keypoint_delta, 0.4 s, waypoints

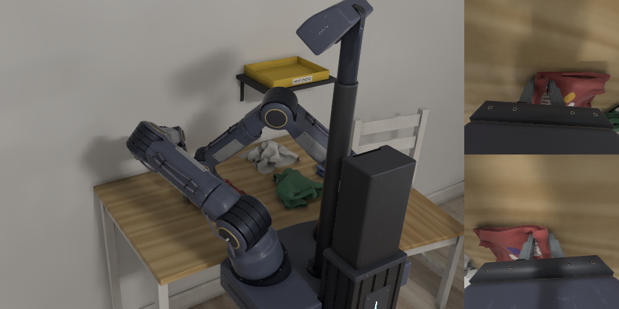R -59 967 1444, 5 96 29, -81 20 -54, 28. L -129 967 1535, 24 97 1, 78 -20 60, 29. Base. Camera 985, 1 47 88, 100 -2 0

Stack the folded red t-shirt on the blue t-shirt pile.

R500502502501499499516498509 L500502501501499499515498509 B500500500
